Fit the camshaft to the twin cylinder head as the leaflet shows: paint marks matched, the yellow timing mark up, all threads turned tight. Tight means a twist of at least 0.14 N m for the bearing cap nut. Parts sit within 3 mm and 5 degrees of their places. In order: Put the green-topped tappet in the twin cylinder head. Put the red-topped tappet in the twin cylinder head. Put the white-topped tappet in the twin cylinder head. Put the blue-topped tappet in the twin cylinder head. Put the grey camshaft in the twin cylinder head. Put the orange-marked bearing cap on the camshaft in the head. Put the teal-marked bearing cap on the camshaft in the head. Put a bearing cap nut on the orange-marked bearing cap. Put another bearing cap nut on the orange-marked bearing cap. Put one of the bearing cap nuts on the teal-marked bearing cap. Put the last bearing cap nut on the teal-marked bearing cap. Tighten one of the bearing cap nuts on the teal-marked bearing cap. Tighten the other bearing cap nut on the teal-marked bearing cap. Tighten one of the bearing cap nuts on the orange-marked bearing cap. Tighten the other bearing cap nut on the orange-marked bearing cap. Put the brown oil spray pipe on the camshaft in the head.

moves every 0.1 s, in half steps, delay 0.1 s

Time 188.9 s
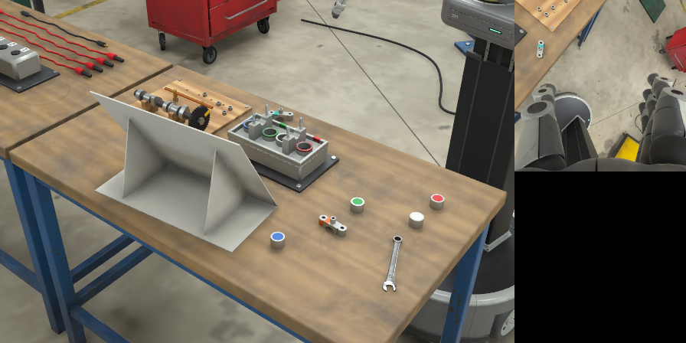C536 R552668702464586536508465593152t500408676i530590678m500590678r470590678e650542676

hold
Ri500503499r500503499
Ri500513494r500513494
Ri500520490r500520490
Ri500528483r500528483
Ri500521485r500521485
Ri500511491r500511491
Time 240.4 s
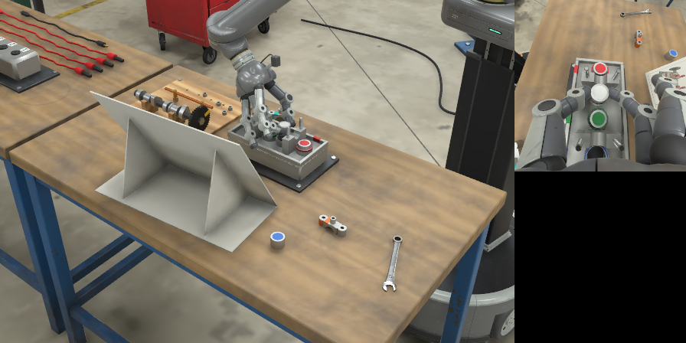C536 R511725612552570452438493422026t500473676i530596676m500523678r470595676e559625653

hold
hold
hold
R501500498
R502500496
R501506498
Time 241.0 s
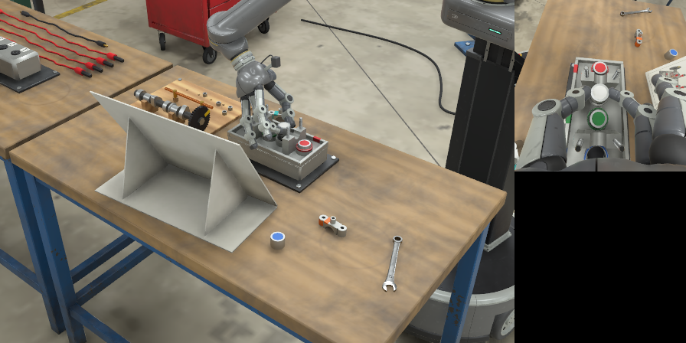C536 R511725612552571452438493422026t500473676i530596676m500523678r470595676e559624653

R500510500
R500512500
R500512500
R500516500
R500516500t500512496i500499500m500483494
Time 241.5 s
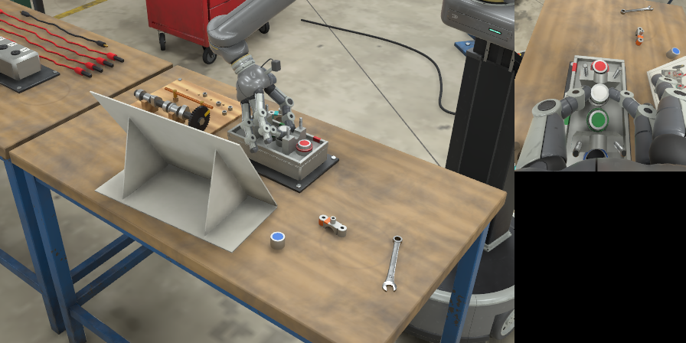C536 R512728612552570452438493422026t500473676i530596676m500523678r470595676e559627653

R500508500t500504499m500494499
R500502500t500499500i500501500m500501500
Rt500498500i500501500m500502500
Rt500497500m500502499
Rt500496500m500503499
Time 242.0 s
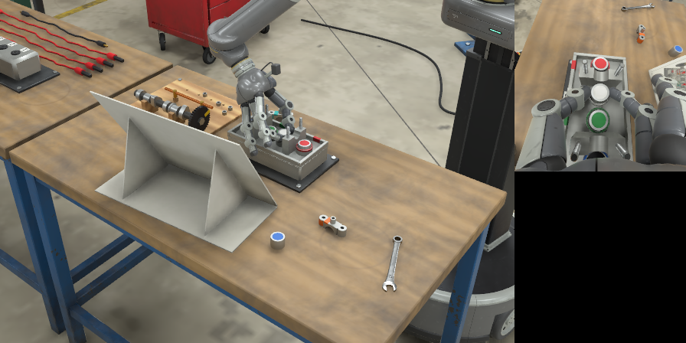C536 R511730612552571452438493422030t500472676i530596676m500525678r470595676e559629653

Rt500494500i500514492m500505500r500514492
Rt500494500i500519489r500517491
Rt500497500i500522486r500517490
Rt500501500i500516489m500502500r500515490
Ri500510492r500513490
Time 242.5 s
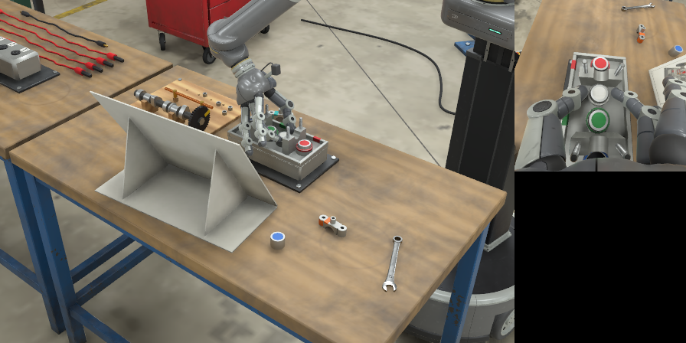C536 R511730612552571452438493422041t500465676i530613666m500530678r470611668e559629653

Rt500501500i500505495
Ri500502498
Ri500503497r500503498
Ri500503497
R500496500i500505496
